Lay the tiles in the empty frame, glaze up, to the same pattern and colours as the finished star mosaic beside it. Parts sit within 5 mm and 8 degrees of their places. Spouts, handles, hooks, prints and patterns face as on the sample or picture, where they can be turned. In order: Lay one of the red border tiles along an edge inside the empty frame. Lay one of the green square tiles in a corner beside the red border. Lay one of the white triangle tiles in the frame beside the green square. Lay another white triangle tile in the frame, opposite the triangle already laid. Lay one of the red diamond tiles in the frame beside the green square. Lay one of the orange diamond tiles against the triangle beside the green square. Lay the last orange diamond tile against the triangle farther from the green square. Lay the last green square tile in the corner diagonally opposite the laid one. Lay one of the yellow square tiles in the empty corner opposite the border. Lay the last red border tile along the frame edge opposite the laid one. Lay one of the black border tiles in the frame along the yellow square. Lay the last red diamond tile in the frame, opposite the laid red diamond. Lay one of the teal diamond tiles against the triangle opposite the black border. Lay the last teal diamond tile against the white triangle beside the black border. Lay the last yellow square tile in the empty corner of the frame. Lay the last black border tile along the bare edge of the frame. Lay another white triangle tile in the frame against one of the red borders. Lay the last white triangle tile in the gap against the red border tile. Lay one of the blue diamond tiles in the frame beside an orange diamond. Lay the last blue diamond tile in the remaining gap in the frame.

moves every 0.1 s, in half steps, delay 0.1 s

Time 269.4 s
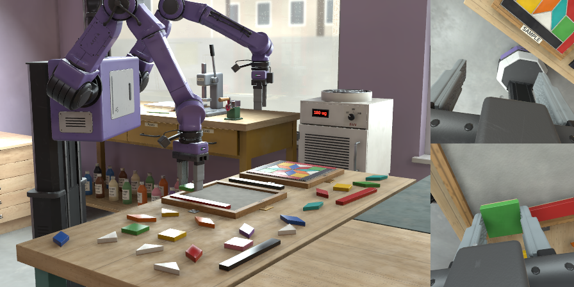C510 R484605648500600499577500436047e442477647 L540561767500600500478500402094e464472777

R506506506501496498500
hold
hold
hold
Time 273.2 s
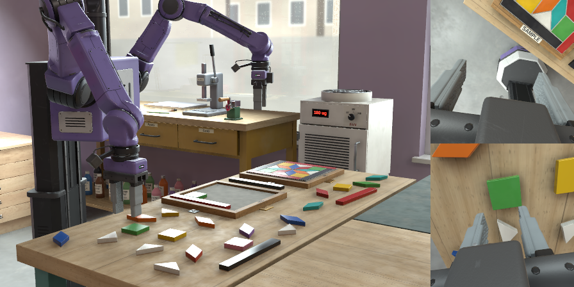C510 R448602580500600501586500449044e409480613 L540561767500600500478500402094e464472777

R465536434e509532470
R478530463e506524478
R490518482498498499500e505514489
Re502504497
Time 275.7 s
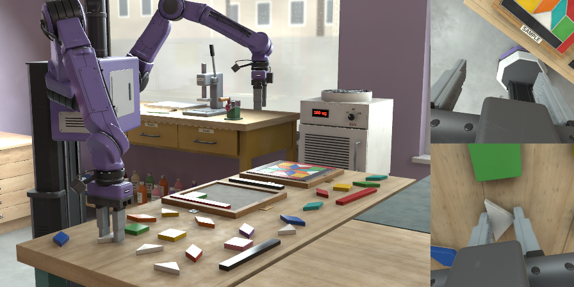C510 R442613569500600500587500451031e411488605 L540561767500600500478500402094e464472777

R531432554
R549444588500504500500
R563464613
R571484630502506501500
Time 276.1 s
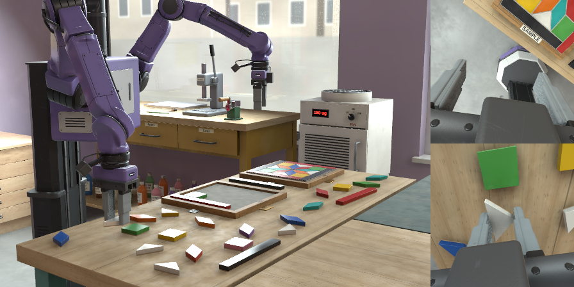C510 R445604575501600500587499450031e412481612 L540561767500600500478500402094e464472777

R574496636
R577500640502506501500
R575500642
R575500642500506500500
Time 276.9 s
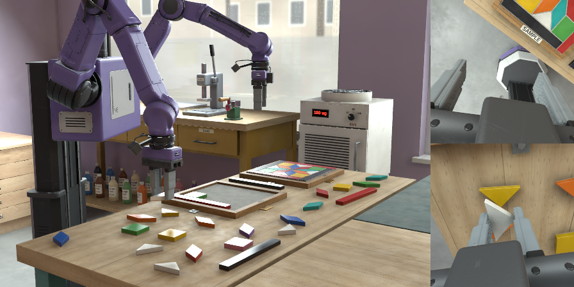C510 R468602617500600499584499445031e431474635 L540561767500600500478500402094e464472777

R578500641
R578500641501504498500e547512592
R578502641501506498500
R574506636
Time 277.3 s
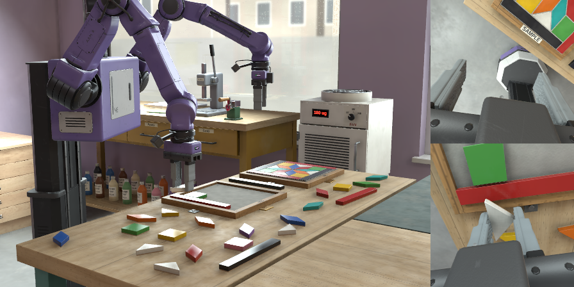C510 R480602639500600499582500443031e438474649 L540561767500600500478500402094e464472777

R569512626503506499500
R556522600
R543530573503504499500
R525526543
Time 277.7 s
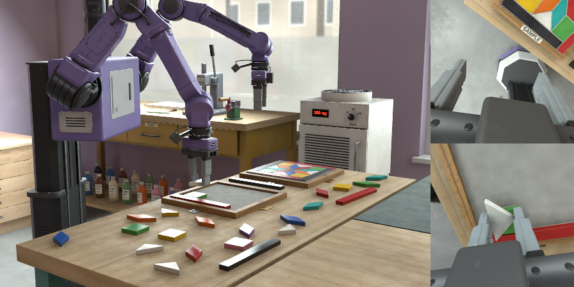C510 R491603658500600499580500441031e445478662 L540561767500600500478500402094e464472777

hold
hold
hold
hold
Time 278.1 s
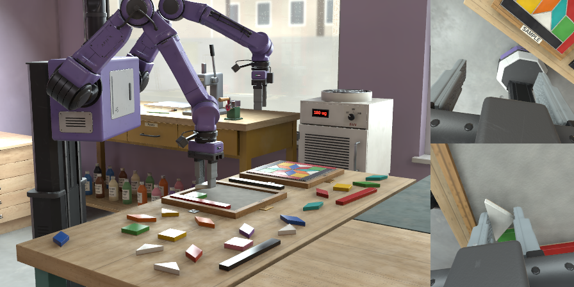C510 R494606663500600500580500440031e448481664 L540561767500600500478500402094e464472777

hold
R500506500
R500512500
R500518500
R500522500
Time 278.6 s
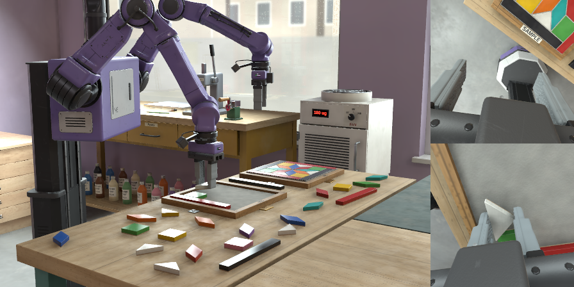C510 R494607664500600500580500440031e448481664 L540561767500600500478500402094e464472777

R500520500
R500516500
R500510500
hold
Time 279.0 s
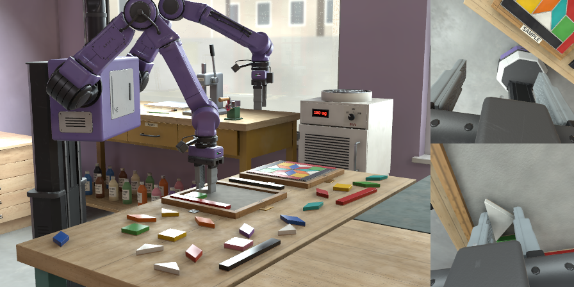C510 R494610664500600500580500440031e450483664 L540561767500600500478500402094e464472777

hold
hold
R500500500500500500510
R500500500500500500506
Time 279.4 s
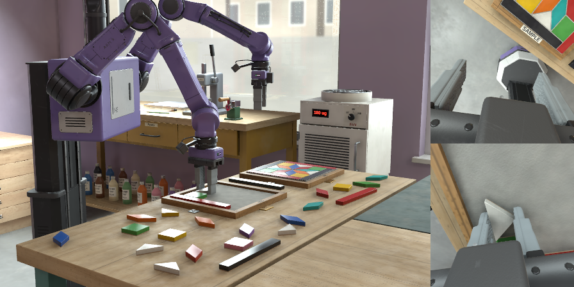C510 R494611664500600500580500440031e451484664 L540561767500600500478500402094e464472777

hold
hold
R498490499
R499472497
R494456480500502500500
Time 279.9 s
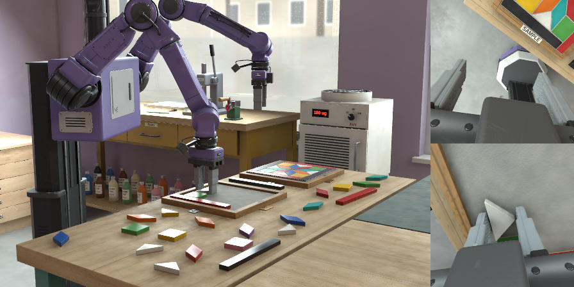C510 R494611664500600500580500440037e451483664 L540561767500600500478500402094e464472777

R486446450500504500500
R476454416500508500507
R468470387500512500500
R463486368500514500500e476486432
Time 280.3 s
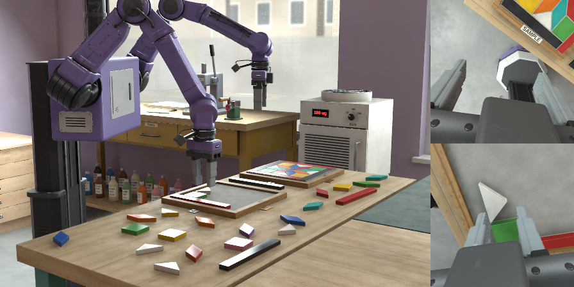C510 R492604658501600500579500438045e446479661 L540561767500600500478500402094e464472777

R461494357499516502500
R459498356499516502500
R457500355499518502500
R457500355500518500500
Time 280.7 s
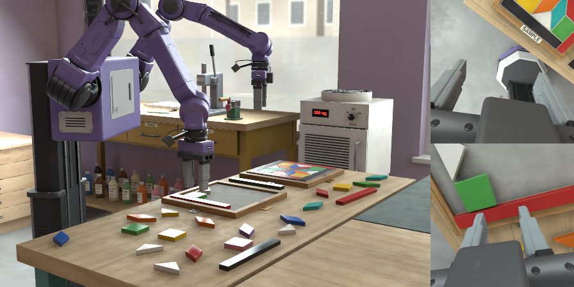C510 R487602637500600500574500432044e442477649 L540561767500600500478500402094e464472777

R458500353500518500500
R458502353499516502500
R459502351499516502500
R458502353497516501500
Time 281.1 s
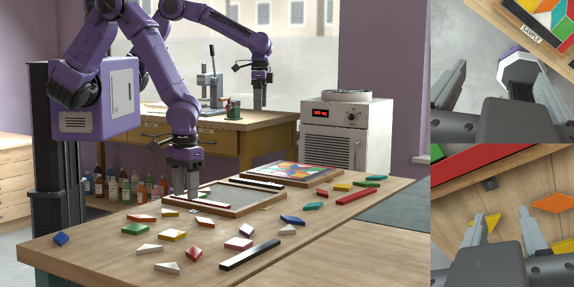C510 R481602614500600501567500426044e438478636 L540561767500600500478500402094e464472777

R458500353497516501500
R458500353498516499500
R458500353500518500500e477532434
R458500353499518502500e478538435
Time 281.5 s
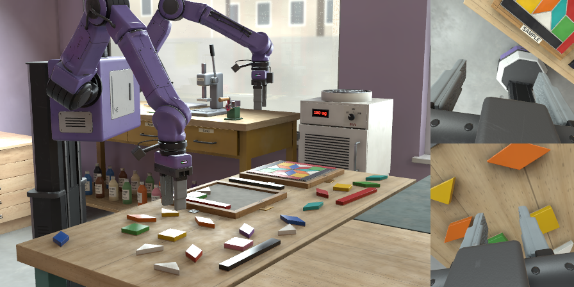C510 R475602592500600500560500420044e433481624 L540561767500600500478500402094e464472777

R458500353499518502500e480542436
R461504357497516501500e480548436
R462514367498516499500e485556437
R468524387498516499500e489558444
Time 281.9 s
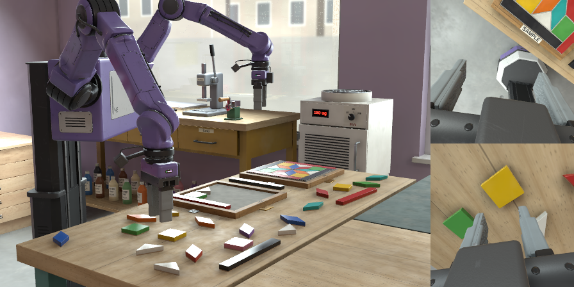C510 R469602569500600501553501415044e430488614 L540561767500600500478500402094e464472777

R475536417498514499500
R486534447
R493524473497506501500
hold
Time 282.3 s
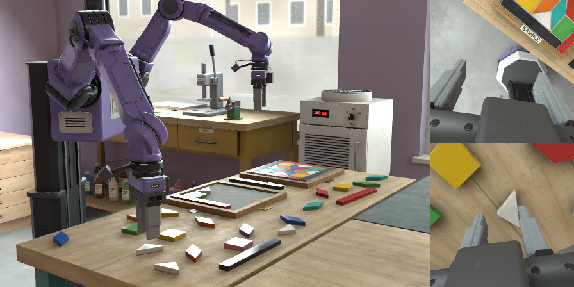C510 R464606554500600501546500411044e428496606 L540561767500600500478500402094e464472777

hold
hold
R500500500
hold
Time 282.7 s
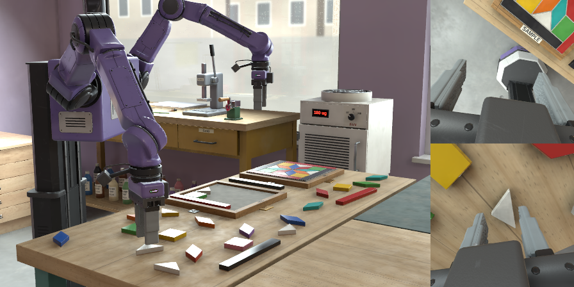C510 R464608552500600500545500411044e429498605 L540561767500600500478500402094e464472777

R500508500
R502522501
R501532503
R499532502
R500524500
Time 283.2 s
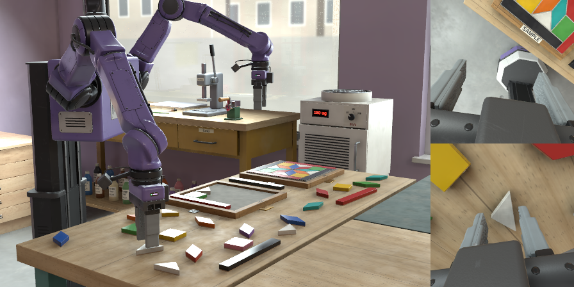C510 R464610553500600500545500411044e429499604 L540561767500600500478500402094e464472777

R500514500
hold
hold
R500500500500500500483
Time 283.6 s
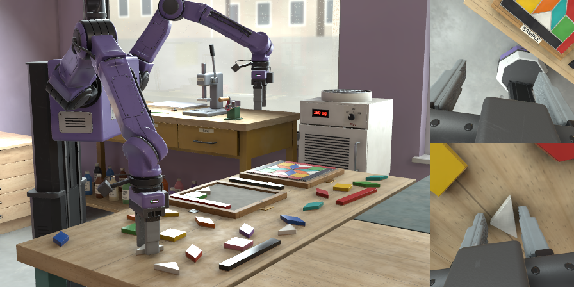C510 R464613552500600500545500411044e430501604 L540561767500600500478500402094e464472777

hold
R500500500
hold
R500500500500500500495
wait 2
R499480502
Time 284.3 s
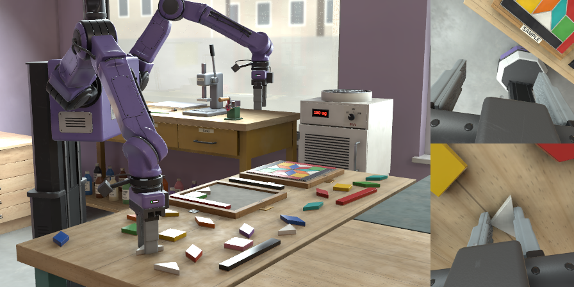C510 R464613552500600500545500411031e430501604 L540561767500600500478500402094e464472777

R503460507
R517438526500496500500
R532430552500494500500
R551444585502488501500
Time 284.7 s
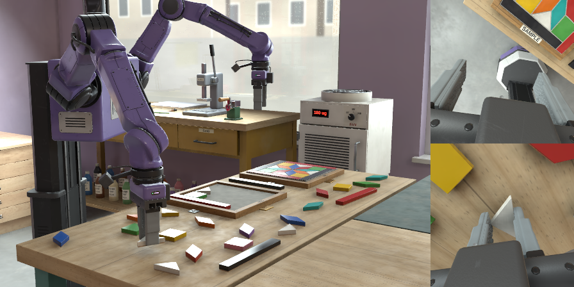C510 R465608554500600499546499411031e429498605 L540561767500600500478500402094e464473777

R567464609502486501500
R579484625502482501500
R583494630500482500500
R583498632500482500500
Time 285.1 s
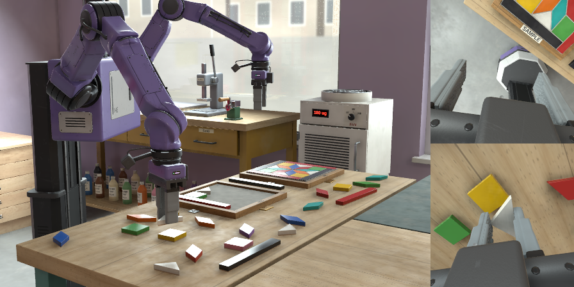C510 R476602570500600500552500415031e433490614 L540561767500600500478500402094e464473777

R582500634501482498500
R584500635501482498500
R584500635503482499500
R584500635502480501500e550496572
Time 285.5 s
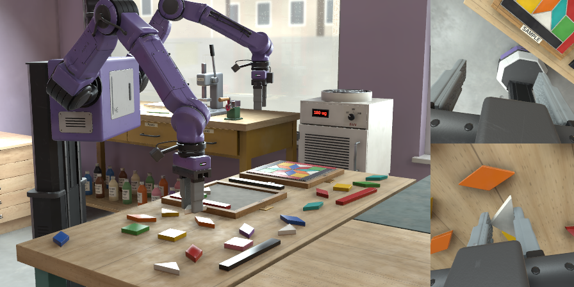C510 R489602591500600499560499420031e440487624 L540561767500600500478500402094e464472777

R584500635502480501500
R584500635500480500500
R584500635501482498500
R584500635501482498500
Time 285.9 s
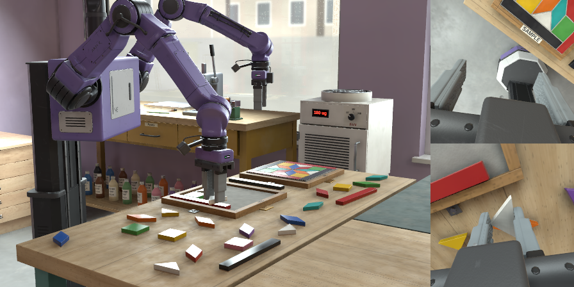C510 R502602612500600500568500427031e447486635 L540561767500600500478500402094e464472777

R582500634501482498500
R579506628500482500500
R572512616500482500500
R558522594500484500500
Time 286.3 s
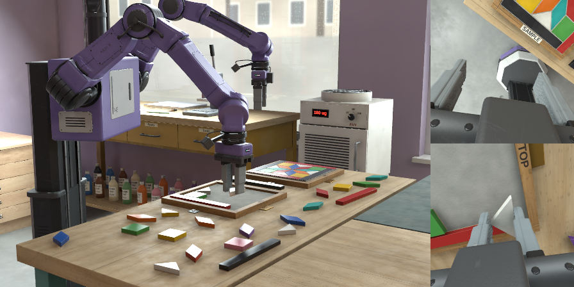C510 R514602632500600499575500434031e454489646 L540561767500600500478500402094e464472777

R541530567501486498500
R523526540
R512516519
hold
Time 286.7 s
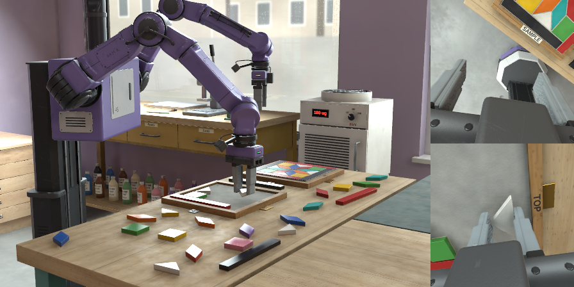C510 R521606643500600500579500439031e459494651 L540561767500600500478500402094e464472777

hold
hold
hold
R500506500
R497512501
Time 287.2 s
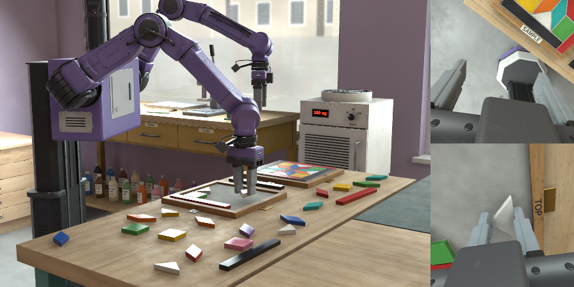C510 R521607643500600500580500440031e459495651 L540561767500600500478500402094e464472777

R497520501
R499522502
R500520500
R500516500
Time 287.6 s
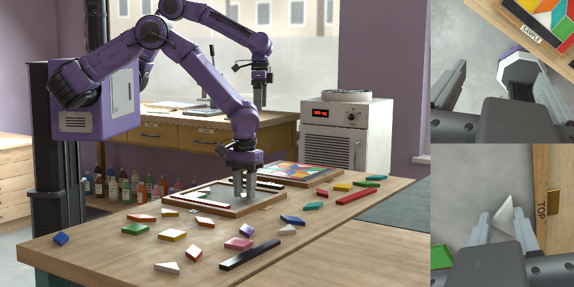C510 R521609643500600500580500439031e460496651 L540561767500600500478500402094e464472777

hold
hold
hold
hold
R500500500500500500510
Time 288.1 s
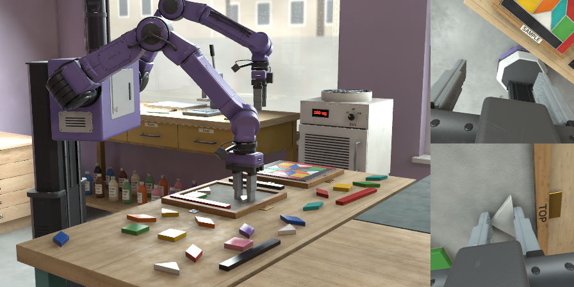C510 R521611643501600500580499440031e461497651 L540561767500600500478500402094e464472777

R500500500502500501506
hold
R500500500
R498490499500500500500
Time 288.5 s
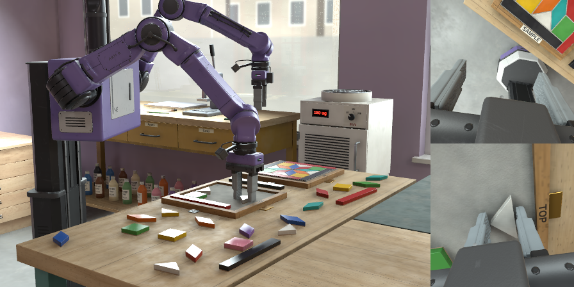C510 R521611643500600500580500440037e461498651 L540561767500600500478500402094e464472777

R499472497
R494456480
R484446453500496500500e474466482
R474452419500492500508
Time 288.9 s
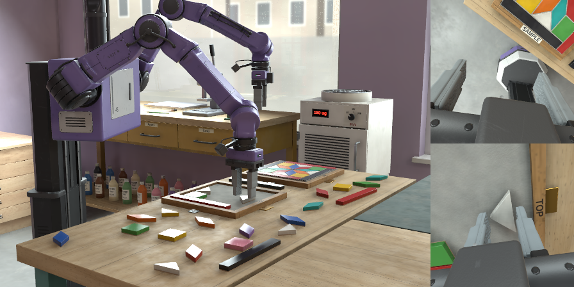C510 R520607642500600500580500440037e460496651 L540561767500600500478500402094e464472777

R464468389500490500500
R457484371500488500500
R455494363500486500500
R452498359499484502500
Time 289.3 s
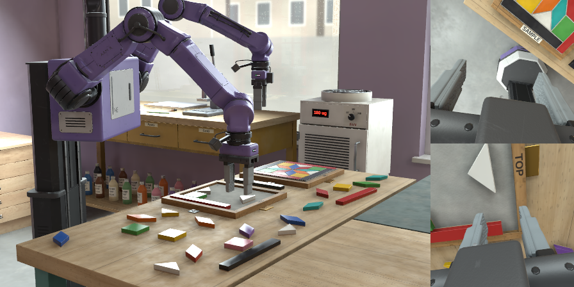C510 R515602626501600500583500444045e455491643 L540561767500600500478500402094e464473777

R452500359499484502500
R453500357500486500500
R453500357500486500500
R453500357500486500500
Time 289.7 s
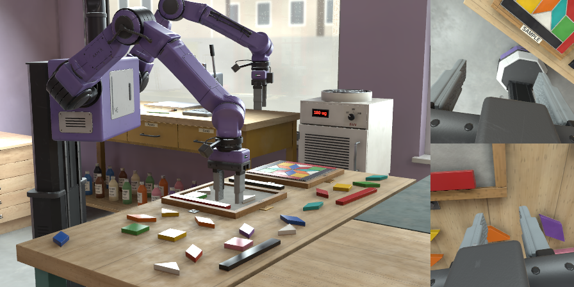C510 R508602604500600500587500451045e450492630 L540561767500600500478500402094e464473777

R453500357499486502500
R452502359497486501500
R451502358497484501500
R451502358498484499500
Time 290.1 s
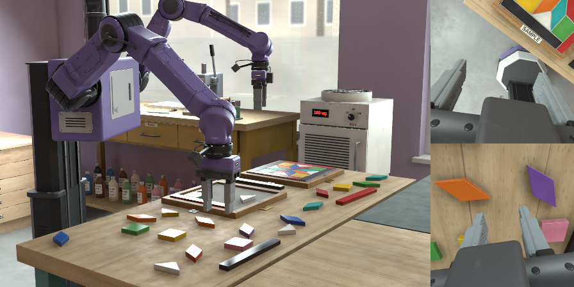C510 R502602582500600500591500458045e444497618 L540561767500600500478500402094e464473777

R453500357500486500500
R453504362500486500500
R457514371500486500500
R463524391498486499500
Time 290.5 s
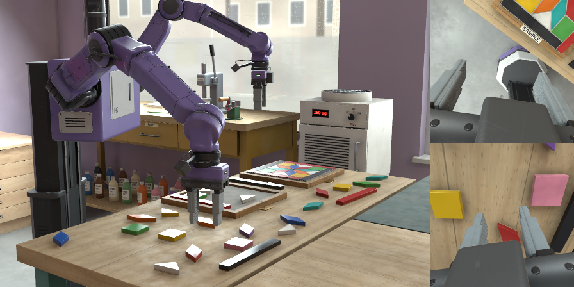C510 R495602560500600501594500466045e439505607 L540561767500600500478500402094e464473777

R472536420498488499500
R482534449
R491524473
hold
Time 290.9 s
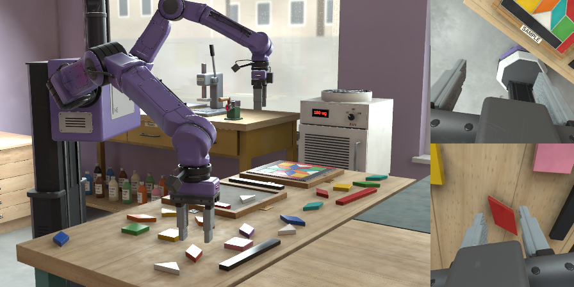C510 R490607547500600501596500471045e437515601 L540561767500600500478500402094e464473777

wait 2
R500500500
hold
R500508500
R501522503500498500500
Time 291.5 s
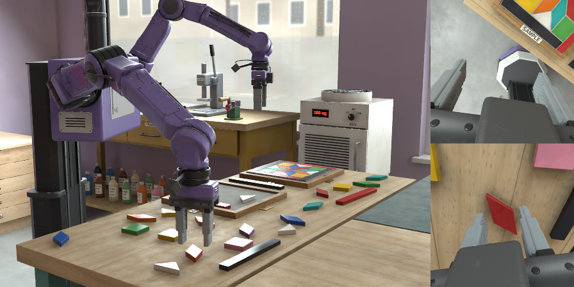C510 R490608546500600500596500472045e437517601 L540561767500600500478500402094e464473777

R501532503
R499532502
R500526500
hold
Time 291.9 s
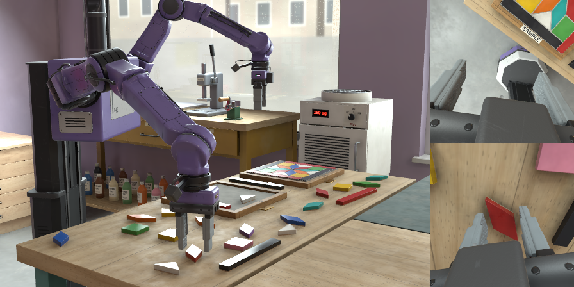C510 R490612547500600500596500472045e438519601 L540561767500600500478500402094e464473777

R500506500
hold
R500498500500500500483
hold
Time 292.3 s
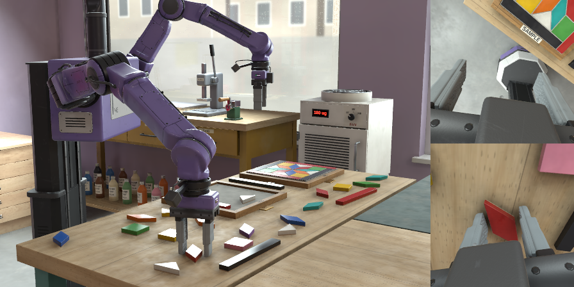C510 R490613547500600500596500472045e438521601 L540561767500600500478500402094e464473777

R500500500
hold
R500500500500500500495
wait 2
R499480502
R501460505
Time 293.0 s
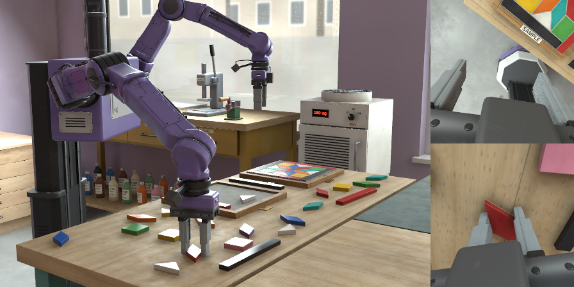C510 R490613547500600500596500472032e438521601 L540561767500600500478500402094e464473777

R504440528500508500500
R505432557499516502500e493412526
R508444594500528500500e500398542
R510462623500536500500e509398555
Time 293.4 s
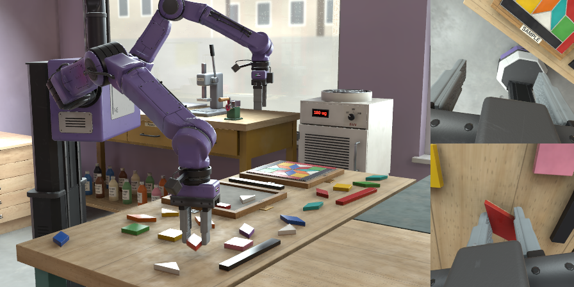C510 R491607550500600500595500469032e437513602 L540561767500600500478500402094e464472777

R509480639502544501500
R510490646502546501500
R510496649502548501500
R511500652502548501500
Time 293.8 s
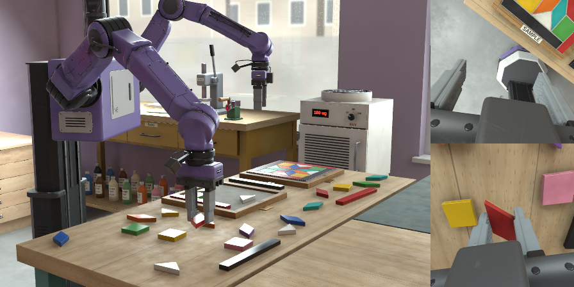C510 R493602569501600500587499451032e438498611 L540561767500600500478500402094e464472777

R511500652502548501500
R511500652502548501500
R513500653500548500500
R513500653499546502500
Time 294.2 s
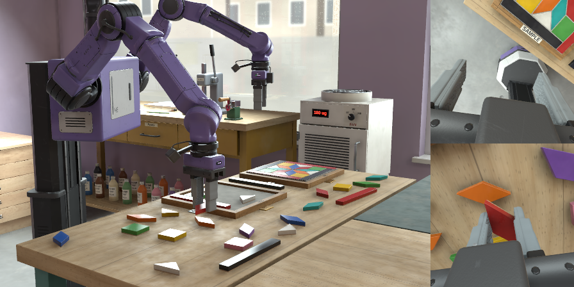C510 R495602592501600500572500430032e443489624 L540561767500600500478500402094e464472777

R512500650502546501500
R512500650502546501500
R512500650502548501500
R512502650500548500500
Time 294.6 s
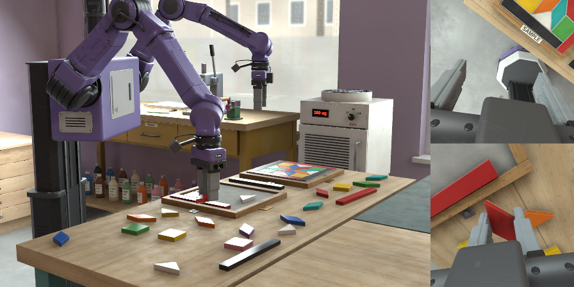C510 R497602616500600500552500415032e447483640 L540561767500600500478500402094e464472777

R512506643500548500500e515496610
R512514631500546500500e514504600
R509524604502540501500e516512578
R507530574502532501500e519518554
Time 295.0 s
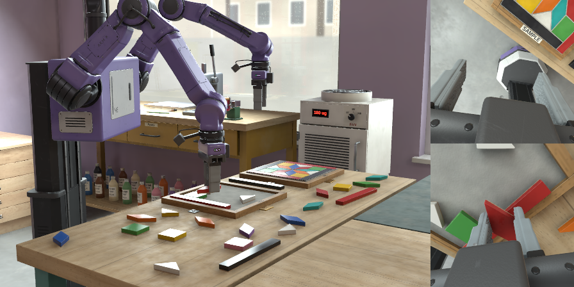C510 R499602638500600499528499404032e449482657 L540561767500600500478500402094e464473777

R503526542503522499500
R502516520
hold
hold
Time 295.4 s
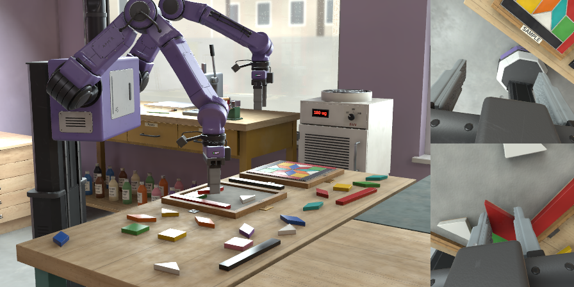C510 R499606647500600500514500401032e451484664 L540561767500600500478500402094e464472777

hold
hold
R500506500
R500512500
R499518502
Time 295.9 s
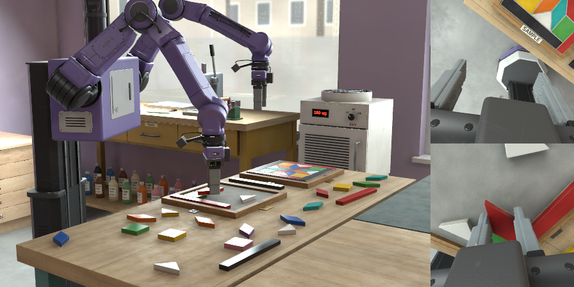C510 R499607648500600500513500401032e452484664 L540561767500600500478500402094e464472777

R500520500
R500520500
R498516499
R498510499
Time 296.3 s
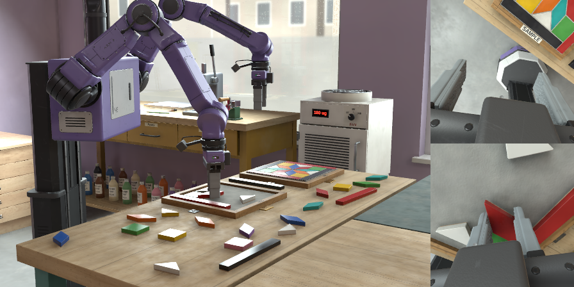C510 R499610648500600500513500401032e453486663 L540561767500600500478500402094e464472777

hold
hold
hold
R500500500500500500510
